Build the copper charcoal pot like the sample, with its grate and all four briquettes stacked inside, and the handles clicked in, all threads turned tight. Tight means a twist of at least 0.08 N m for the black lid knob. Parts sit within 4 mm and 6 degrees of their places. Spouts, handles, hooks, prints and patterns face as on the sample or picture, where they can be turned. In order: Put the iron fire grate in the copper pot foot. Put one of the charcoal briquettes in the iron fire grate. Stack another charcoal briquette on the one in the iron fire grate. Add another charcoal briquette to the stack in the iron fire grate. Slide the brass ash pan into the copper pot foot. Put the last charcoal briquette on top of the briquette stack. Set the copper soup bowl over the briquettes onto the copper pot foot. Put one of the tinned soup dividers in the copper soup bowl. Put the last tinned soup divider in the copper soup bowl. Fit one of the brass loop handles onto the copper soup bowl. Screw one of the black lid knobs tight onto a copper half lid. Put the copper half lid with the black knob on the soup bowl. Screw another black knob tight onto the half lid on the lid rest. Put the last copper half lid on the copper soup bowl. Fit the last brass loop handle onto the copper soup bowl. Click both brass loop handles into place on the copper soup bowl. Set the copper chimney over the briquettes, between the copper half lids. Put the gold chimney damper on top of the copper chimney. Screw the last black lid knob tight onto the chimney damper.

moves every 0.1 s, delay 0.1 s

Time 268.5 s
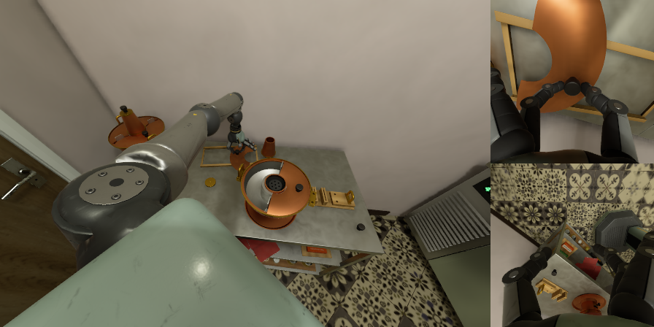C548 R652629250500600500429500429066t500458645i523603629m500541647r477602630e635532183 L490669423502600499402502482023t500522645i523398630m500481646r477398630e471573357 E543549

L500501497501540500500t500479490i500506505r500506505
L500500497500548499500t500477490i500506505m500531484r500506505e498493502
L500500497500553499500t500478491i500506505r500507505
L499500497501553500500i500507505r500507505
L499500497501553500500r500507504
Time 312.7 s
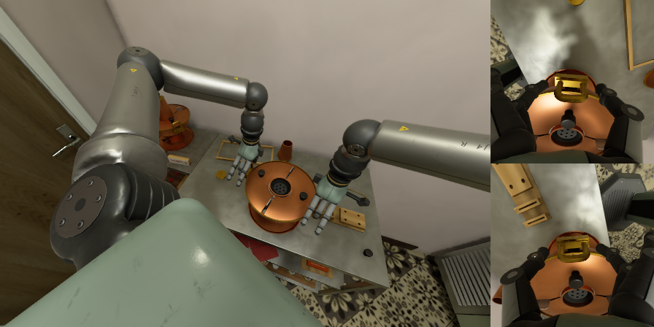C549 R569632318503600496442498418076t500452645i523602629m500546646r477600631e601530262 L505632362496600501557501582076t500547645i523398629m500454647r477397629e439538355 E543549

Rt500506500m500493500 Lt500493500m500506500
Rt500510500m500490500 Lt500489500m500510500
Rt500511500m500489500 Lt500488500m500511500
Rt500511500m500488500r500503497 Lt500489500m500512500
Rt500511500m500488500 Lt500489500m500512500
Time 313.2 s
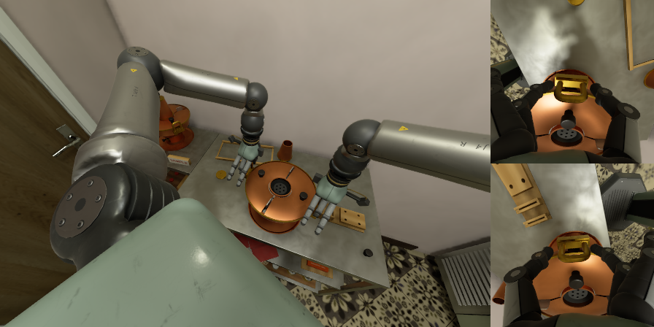C549 R569632318503600496442498418056t500461645i523602629m500535647r477599632e601530262 L505632362496600501557501582055t500537645i523398629m500464647r477397629e439538355 E543549

Rt500512500m500501500 Lm500508500
Rt500501499m500496499r500503497 Lt500497499i500501501m500506498r500501501
Rt500504499i500497503m500487497r500501499 Lt500492497i500503503m500516495r500506505
Rt500509497i500495504m500475493r500499501 Lt500485495i500506505m500526491
Rt500513496i500494505m500472491r500496503 Li500506505r500506505
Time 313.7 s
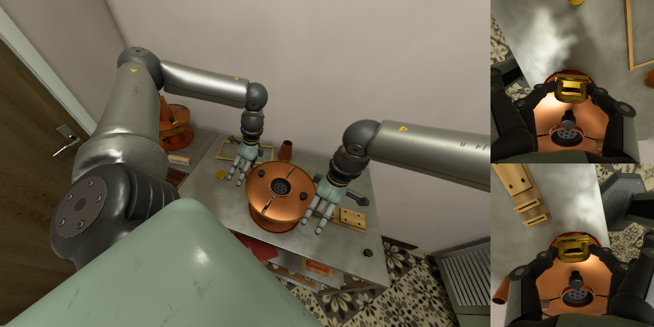C549 R569632318502600496442498418045t500469645i523600631m500532646r477598634e601530262 L505633362496600501557501582044t500531644i523400631m500469646r477401632e440538355 E543549

Rt500513496i500494505m500474492r500494504 Lt500483496i500506505m500528492r500506505
Rt500516495i500494505m500472491r500494504 Li500506505r500506505
Rt500516496i500493505r500493504 Li500507505r500507505
Ri500493504r500493504 Li500507504m500527491r500506504
Ri500493504r500493504 Li500507504
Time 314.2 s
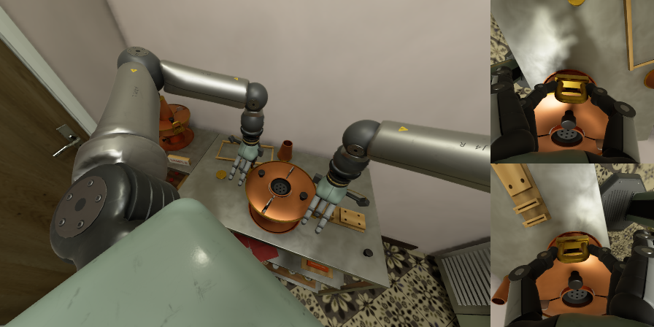C549 R569633318502600496442498418044t500470644i523592638m500531646r477590639e602530262 L505633362496600501557501582043t500530644i523409638m500470647r477409639e440538355 E543549

Ri500493504r500493504 Li500507504r500504502
Ri500493504r500493504 Li500507504r500504502
Ri500493504r500494503 Li500507504r500504502
Ri500493503r500495502 Li500506503r500505503
hold
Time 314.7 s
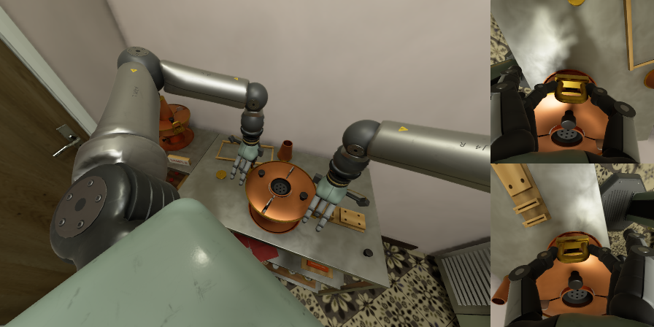C549 R569633318502600496442498418044t500470644i523581644m500531646r477579645e602530262 L505633362496600501557501582043t500530644i523419644m500470647r477416642e440538355 E543549

hold
hold
L501498499
R500498499
R500497499 L501497499
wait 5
R500499498 L500499498
hold
hold
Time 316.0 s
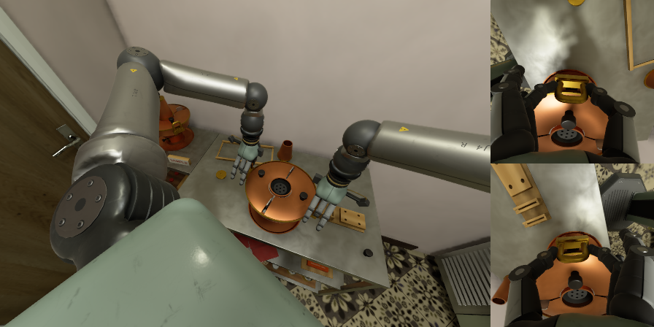C549 R568633318503600496442498418044t500469644i523578645m500531646r477578645e602530262 L505633362496600501557501582043t500530645i523421645m500470647r477419644e439538355 E543549

hold
Rt500510498m500483496 Lt500490498m500517496
R500498499t500502500m500497500 L501498499t500498500m500503500
R501497500t500499500m500501500 L501497499t500501500m500499500
hold
Rt500499500 Lt500501500
Rt500498500m500499500 Lt500501500m500500499
Rt500495500i500502499m500502500r500502499 Lt500504500m500497500
Rt500491500i500511494m500507500r500512494 Lt500509500i500489494m500493500r500490494
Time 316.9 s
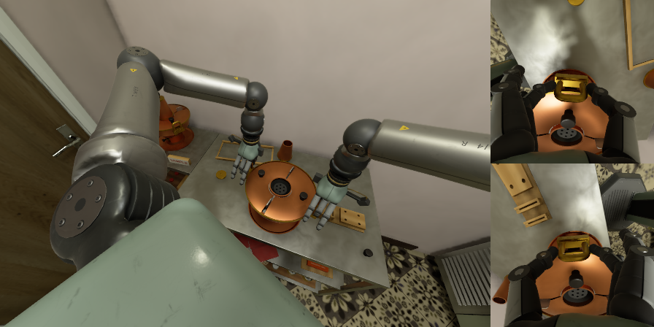C549 R569632318503600496442498418049t500468645i523578645m500534647r477578645e601530262 L505632362496600501557501582048t500532645i523421645m500467647r477419644e439538355 E543549

Rt500491500i500517491m500509499r500514492 Lt500511500i500485491m500490500r500488492
Rt500493500i500515491m500506499r500514492 Lt500513500i500481488m500489500r500488492
Ri500514491m500502500r500513491 Lt500511500i500487491r500488492
Ri500510493r500510493 Li500490493r500489492
Rt500498500r500508493 Lt500504500
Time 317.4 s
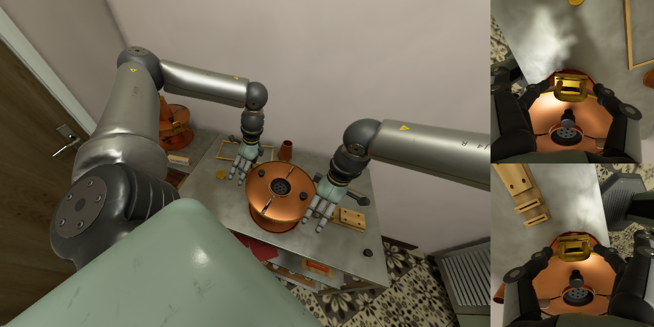C549 R569632318503600496442498418066t500459645i523597634m500542646r477595635e601530262 L505632362496600501557501582074t500546645i523402633m500454647r477404635e439538355 E543549

Ri500503497m500499500r500505496 Li500496497
Ri500502498 Lr500498498
Ri500503497
hold
L500499498
Li500499499
hold
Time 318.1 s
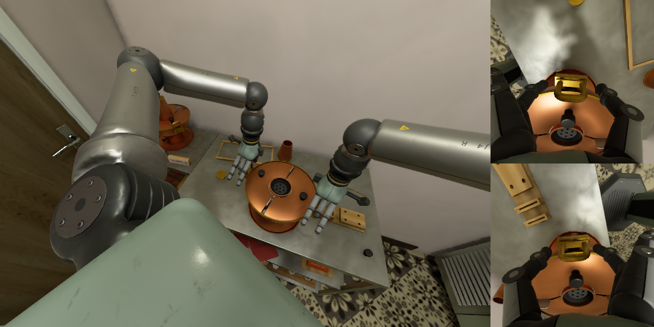C549 R569632318503600496442498418066t500457645i523600632m500541646r477602630e601530262 L505632362496600501557501582077t500548645i523398630m500454647r477398629e439538355 E543549

R500495498 L500495498
R500485498 L500485498e500489498
R501473497 L501474500500501500500e501480496
R504463494e500475489 L504465503500503500500i500498498e505475496
R513465487e504469483 L511467510501507502500e516474497
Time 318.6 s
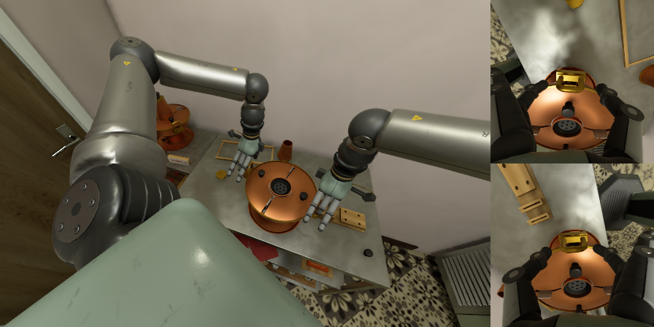C549 R569624317503600496442499418066t500457645i523600632m500541646r477602630e602526260 L506624362496600501558501581077t500548645i523399631m500454647r477398629e439533354 E543549

R527482476501500500500e517479474 L523481522503515503500e535478501
R539500468e529494468 L533495532505521504500
R543507465501500501500e532501465 L537500537506523505500
R543508465e529502464 L537503537507523504500
R541507464 L534506535507523503500
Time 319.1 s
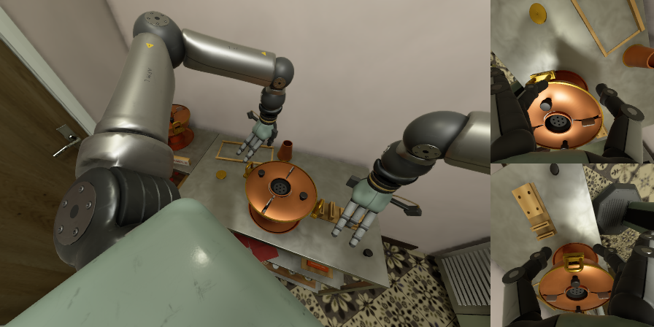C549 R588620302502600498442499419066t500457645i523600632m500541646r477602630e615518241 L522618380491599512583501555077t500548645i523399631m500454647r477397629e461523354 E543549

R538506464500500500500 L530510534507523502500
R539506464 L530514534507523501500
R540507465501500501500 L531518533508521500500
R542507465 L532520534508521499500e525524503
R542507465 L531520533507521499500e521528503
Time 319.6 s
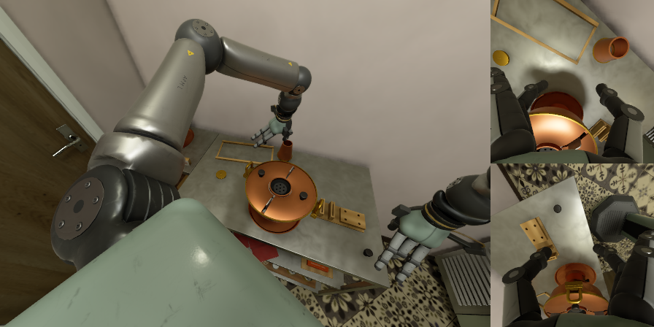C549 R611624284500600499442499418066t500457645i523600632m500541646r477602630e628521219 L539627400496596526599499517077t500548645i523399631m500454647r477397629e478529355 E543549

R541507465 L529520533507521499500e521530502
R540507465501500500500 L529520533508521499500e521532501
R539506466 L528519532507520499500e523526497
R536506468e507514469 L525518529507519499500e525522495
R532505472e506515474 L522516526506517499500e521524495
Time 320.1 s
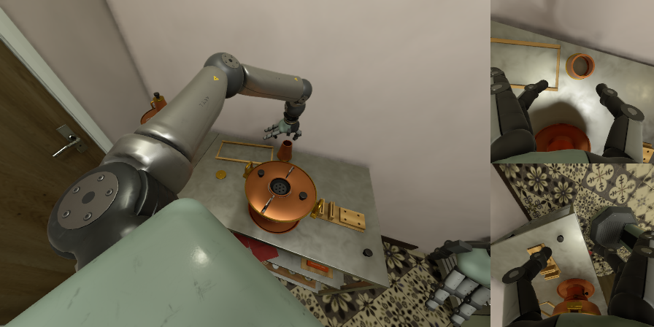C549 R632627267499600500442500418066t500457645i523600632m500541646r477602630e633526198 L555637418508593536598499478077t500548645i523399631m500454647r477397629e490542355 E543549

R526504478e503510481 L516515519505512499500e517525497
R518503483e501505488 L507516510503506499500e511522497
R511501489e500501495 L501514503
R504500495e501502499
R500499499e501501502
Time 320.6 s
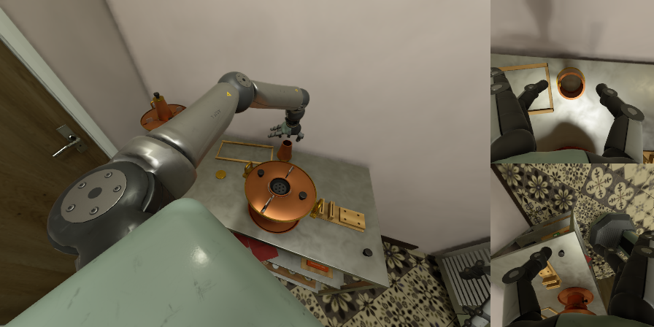C549 R642629259499600500442500418066t500457645i523600632m500541646r477602630e634529190 L560644424513591538595500467077t500548645i523399631m500453647r477397629e494551354 E543549

Re500500503 L498499499
hold
hold
hold
R498498500 L497498499
R497498500
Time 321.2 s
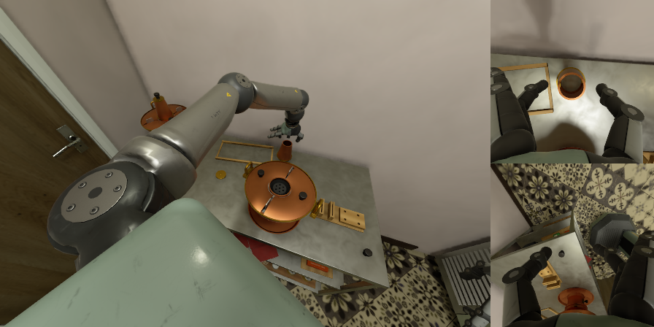C549 R642630259500600500442500418066t500457645i523600632m500541646r477602630e634529191 L560645424513591539595500468077t500548645i523399631m500453647r477397629e494551354 E543549

hold
hold
R499499499501500500500
hold
hold
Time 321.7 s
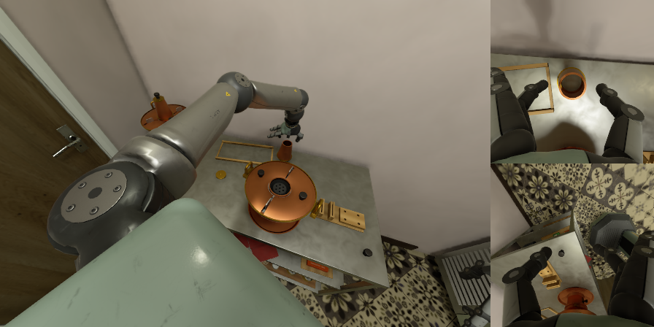C549 R641629259500600500442500418066t500457645i523600632m500541646r477602630e634529190 L560644424513591539595500468077t500548645i523399631m500453647r477397629e493550354 E543549

hold
R499499500
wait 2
L499505499
L499513498
L498519497
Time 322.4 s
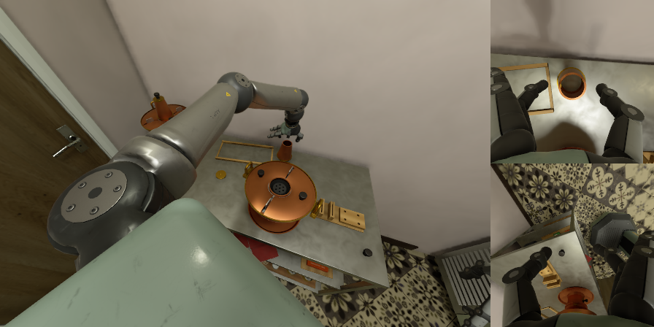C549 R641629259500600501442500418066t500457645i523600632m500541646r477602630e634529190 L560646424513591539595500468077t500548645i523399631m500453647r477397629e494552354 E543549

L498521497
L498519497
L499514497
L498507498
L498502499
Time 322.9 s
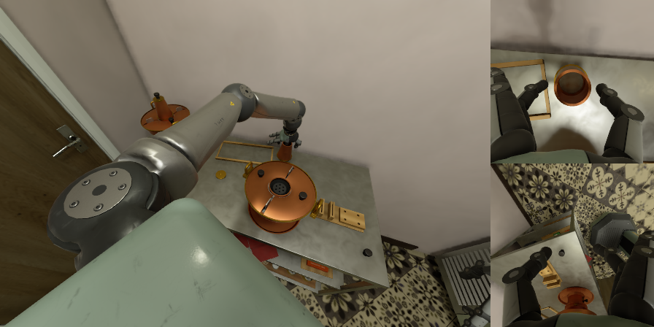C549 R641629259500600501442500418066t500457645i523600632m500541646r477602630e634529190 L560655423513591538595500468077t500548645i523399631m500453647r477397629e495557353 E543549

hold
L499499499
Li500498498
Lt500496500m500504500
Lt500493500m500507500
Lt500490500i500498498m500510500
Lt500490500m500511500
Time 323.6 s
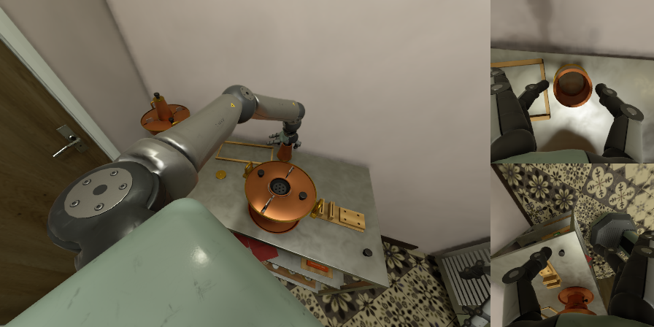C549 R641629259500600501442500418066t500457645i523600632m500541646r477602630e634529190 L560656423513591539595500468072t500546645i523399631m500456647r477397629e495558353 E543549

Lt500490500m500512500
Lt500490500m500505500
Lt500496499i500498498m500507498r500501501
Lt500490498i500501500m500519496r500505504
Lt500483496i500504503m500530491r500506505
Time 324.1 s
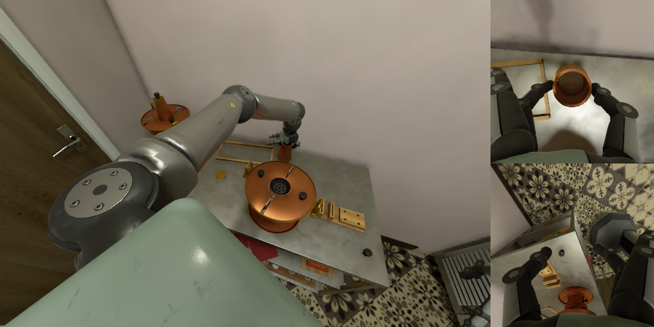C549 R641629259500600501442500418066t500457645i523600632m500541646r477602630e634529190 L560656423513591539595500468055t500537645i523401632m500465647r477399630e495558353 E543549

Lt500481495i500506504m500531490r500506505
Lt500479495i500505504m500532490r500506505
Li500503502r500506505
Lr500507505
Li500501500r500507504
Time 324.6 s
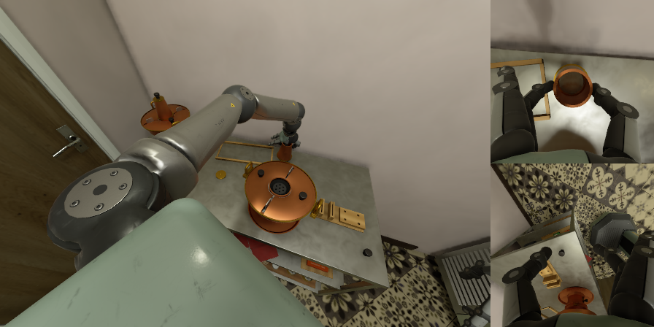C549 R641629259500600501442500418066t500457645i523600632m500541646r477602630e634529190 L560656423513591539595500468053t500537645i523410640m500466646r477408638e496558353 E543549

Li500502501r500505503
L498491498i500504503r500506503
L497480497i500506503r500507504
R499499499 L491469491i500504502
L482464480i500501500r500505503e470475511
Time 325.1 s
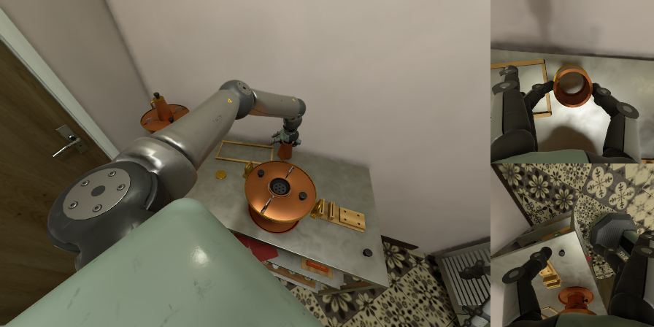C549 R641629259499600501442500418066t500457645i523600632m500541646r477602630e634529190 L559651422513591539595500467053t500537645i523415643m500466646r477417643e494555354 E543549

L476461474i500502501e459476511
L474461472499500500500i500504502e459479508
L474462471e465480505
L474464471e468479502
L474464471e468478499
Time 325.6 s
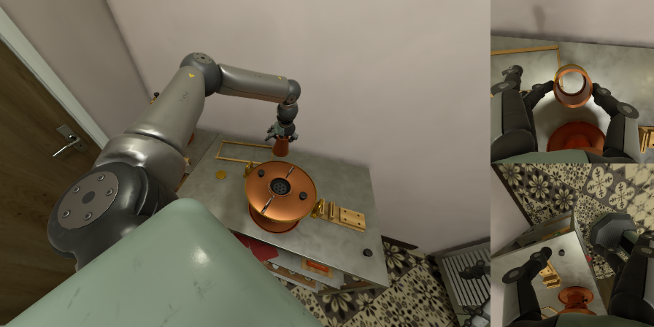C549 R642629259500600501442500418066t500457645i523600632m500541646r477602630e634529190 L547631408514591539594500467053t500537645i523419644m500466646r477420645e472542359 E543549

L475462470
L474462470
L474462470e473479494
L473464470
L473466469
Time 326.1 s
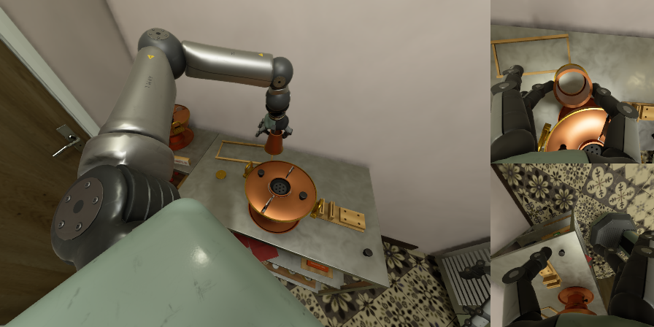C549 R642629259500600501442500418066t500457645i523600632m500541646r477602630e634529190 L532610391514591539594500467053t500537645i523420644m500466646r477420645e451529356 E543549

L472468468499500500500e474483490
L472471467e475478487
L474475470e478478487
L477479474e482482488
L482484480e487489491
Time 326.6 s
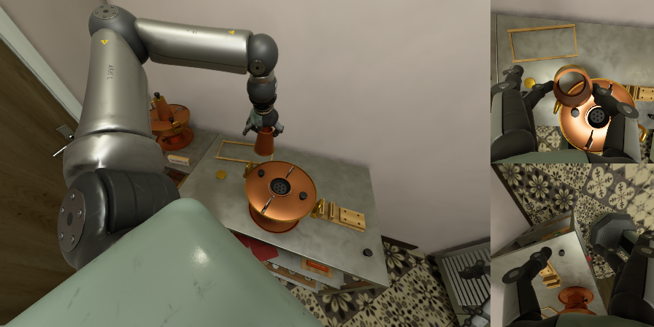C548 R642629260500600501442500418066t500457645i523600632m500541646r477602630e635529191 L518597376514591540594500467053t500537645i523420644m500466646r477420645e437519349 E543549

L487489485
L493493491
L497496496
L499497499499500500500
L499498499
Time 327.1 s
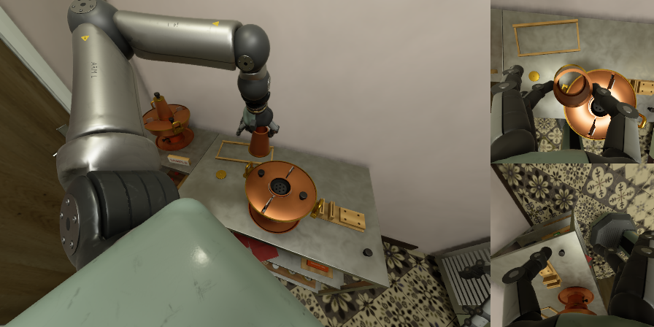C549 R642629260500600501442500418066t500457645i523600632m500541646r477602630e635529191 L515594371514591539595500467053t500537645i523420644m500466646r477420645e434518348 E543549

hold
B498506507
B494519522
B489534538
B485543549
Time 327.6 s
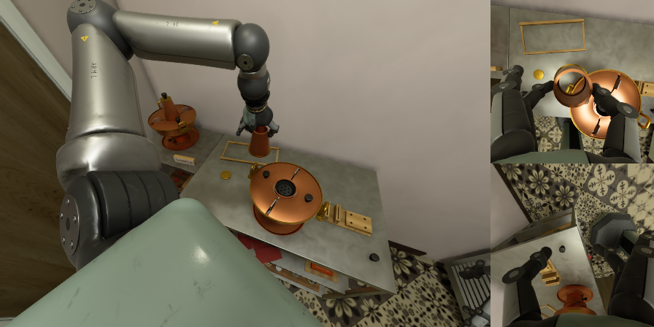C548 R640630260499600501442500418066t500457645i523600632m500541646r477602630e632529189 L514593372513591539594501467053t500537645i523420644m500466646r477420645e433518349 E543549

B483546552
B486540545
B491527530
B496510513
hold
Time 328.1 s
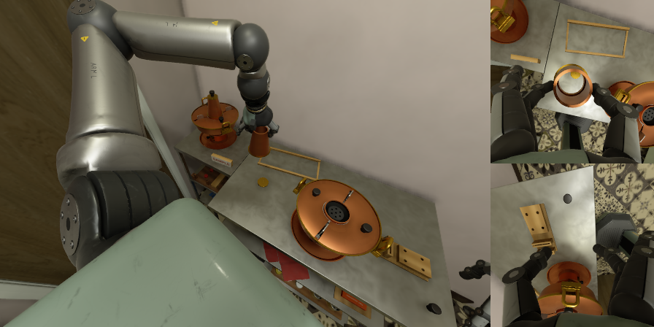C549 R644628258501600500442500418066t500457645i523600632m500541646r477602630e639529188 L517594370515591538594498467053t500537645i523420644m500466646r477420645e438518346 E543549

hold
hold
hold
hold
hold
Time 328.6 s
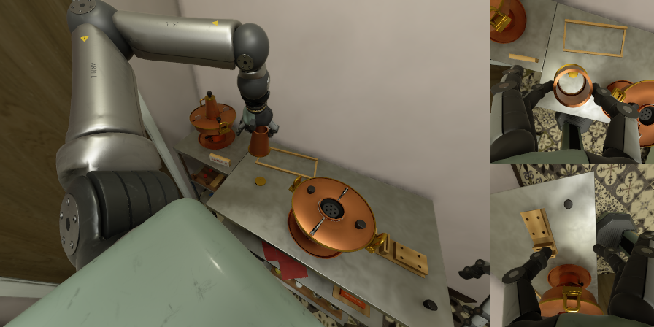C549 R642629260500600501442500418066t500457645i523600632m500541646r477602630e635529190 L514594371514591538595499467053t500537645i523420644m500466646r477420645e433519347 E543549

hold
hold
hold
E497500
E479500
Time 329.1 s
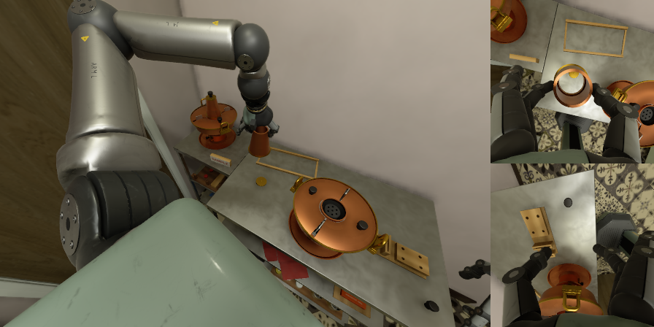C548 R642629260499600501442500418066t500457645i523600632m500541646r477602630e634529191 L515593372514591538595500467053t500537645i523420644m500466646r477420645e433518348 E543549

E449500
E415500
E389500
E377500
E384500
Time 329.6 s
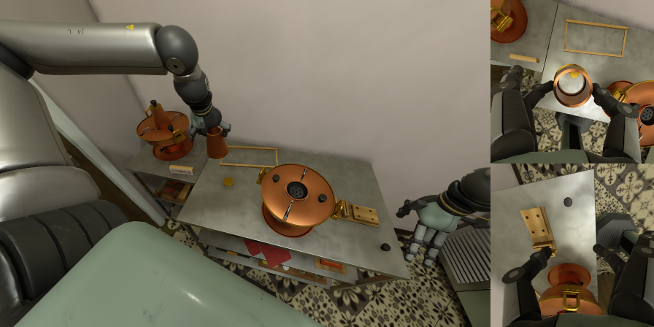C549 R622629307499600501476500403066t500457645i523600632m500541646r477602630e640529240 L463593366499591541600500504053t500537645i523420644m500466646r477420645e396518314 E522549

E407500
E442500
hold
hold
hold
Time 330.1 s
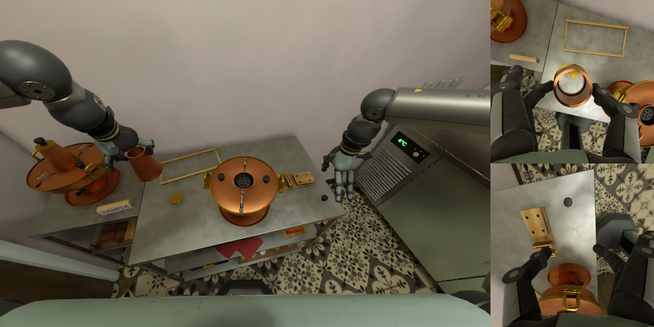C549 R584629347499600500515500401066t500457645i523600632m500541646r477602630e626529292 L415593340483591537591500542053t500537645i523420644m500466646r477420645e372518266 E499549

hold
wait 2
L502488498e504490499
L508479499e510480499
L525484500e519476511
L541497501e528478526
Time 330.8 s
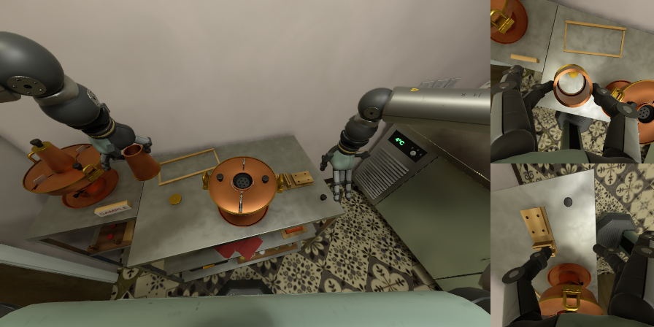C549 R583629347499600500515500401066t500457645i523600632m500541646r477602630e626529293 L417588339483591537591499542053t500537645i523420644m500466646r477420645e377512266 E499549

L551504503e537474532
L553505503e544472531
L553505502e546477530
L552505501e545485530
L551505501e544491529
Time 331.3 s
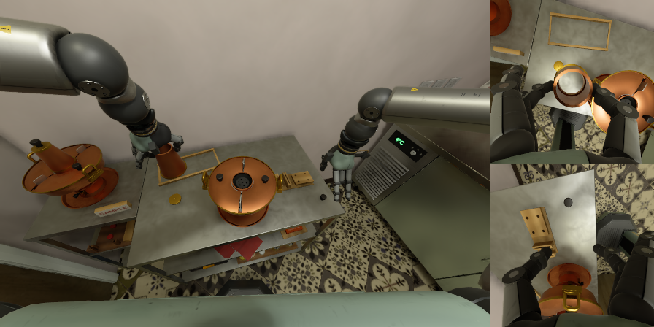C549 R583629347499600500515500401066t500457645i523600632m500541646r477602630e626529292 L443591342482591537590500543053t500537645i523420644m500466646r477420645e398499283 E499549

L551505502e546494528
L551505502e547497526
L551505502e548499522
L551505502e549502520
L550505502e549504517
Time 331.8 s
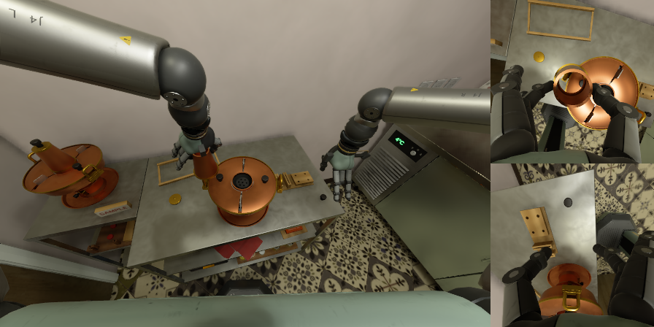C549 R583629347499600500515500401066t500457645i523600632m500541646r477602630e626529292 L471595344482591537590500543053t500537645i523420644m500466646r477420645e424498296 E499549

L549505502e548505514
L547506502e546507511
L539509502
L529513500
L516514500
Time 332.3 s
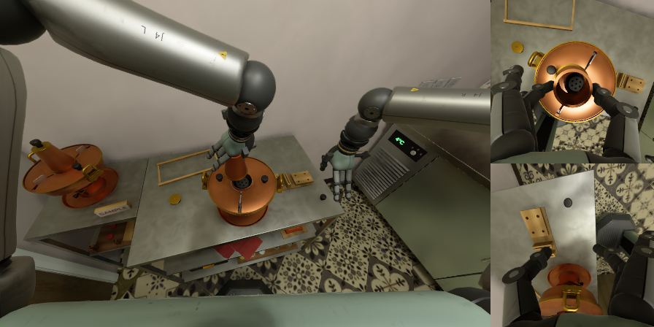C549 R583629347499600500515500401066t500457645i523600632m500541646r477602630e625529293 L494599346482591537590500543053t500537645i523420644m500466646r477420645e443500302 E499549

L506513499
L500507499
hold
L499499498
hold
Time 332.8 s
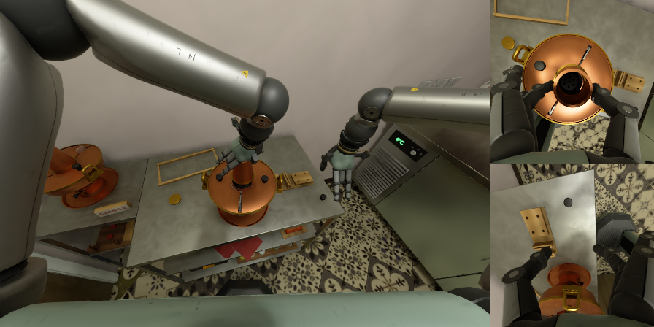C549 R583629347499600500515500401066t500457645i523600632m500541646r477602630e625529292 L499605347483591537591500543053t500537645i523420644m500466646r477420645e449504304 E499549

hold
hold
L498498499
L497498499
hold
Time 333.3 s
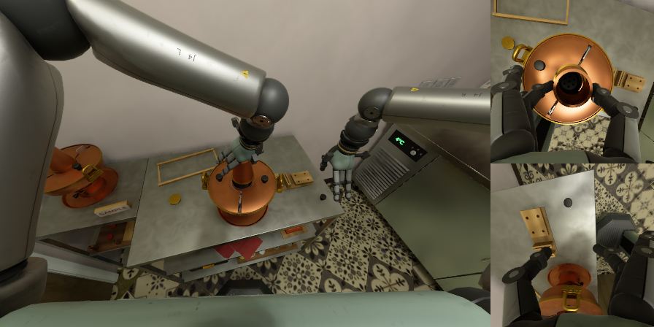C549 R583629347499600500515500401066t500457645i523600632m500541646r477602630e625529292 L499605347483591537591500542053t500537645i523420644m500466646r477420645e448504304 E499549

hold
hold
hold
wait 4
L499499498
L498501497
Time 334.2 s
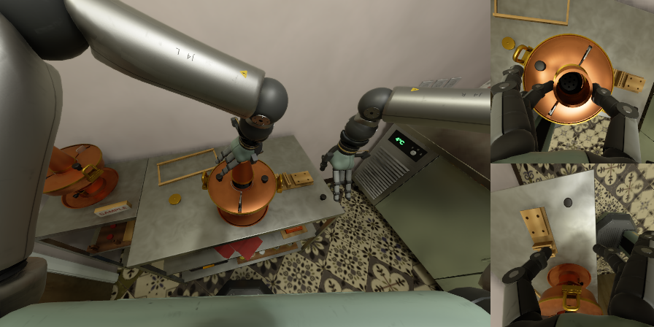C549 R583629347499600500515500401066t500457645i523600632m500541646r477602630e625529292 L499605347483591537591500542053t500537645i523420644m500466646r477420645e448504304 E499549

L498503496
L498504496
L499504496499500501500
L499504496
L499504497500500500500
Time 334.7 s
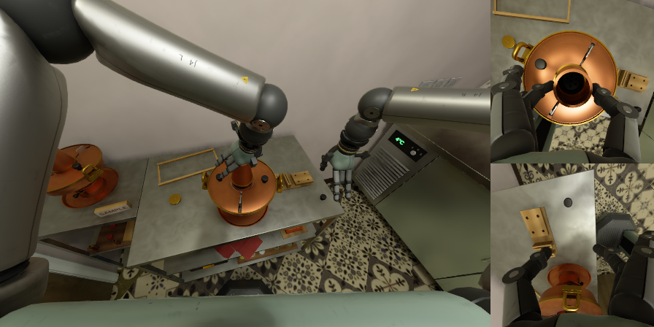C549 R583629347499600500515500401066t500457645i523600632m500541646r477602630e625529292 L499608345482591536591501542053t500537645i523420644m500466646r477420645e449505305 E499549

L498504498
L498504498
L499504498
L499504499
L499503499
